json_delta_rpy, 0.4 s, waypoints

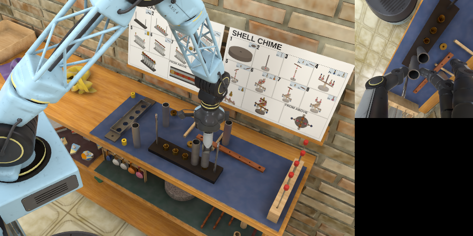R 635 -100 164, -1 -3 -100, 61 79 -3, 24, tips 0 -25 175, 30 97 176, 0 22 177, -30 99 175. Camera 79 -702 1078, 42 58 -70, 82 -57 1

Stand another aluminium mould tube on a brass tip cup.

{"arm": {"position": {"x": 0.6, "y": 0.2, "z": -10.5}, "grip": 0.06, "thumb": {"thumb_x": 0.0, "thumb_y": 11.6, "thumb_z": -3.8}, "index": {"index_x": 0.0, "index_y": 0.5, "index_z": -0.3}, "middle": {"middle_x": 0.0, "middle_y": -19.9, "middle_z": -7.2}, "ring": {"ring_x": 0.0, "ring_y": -0.2, "ring_z": 0.1}}}
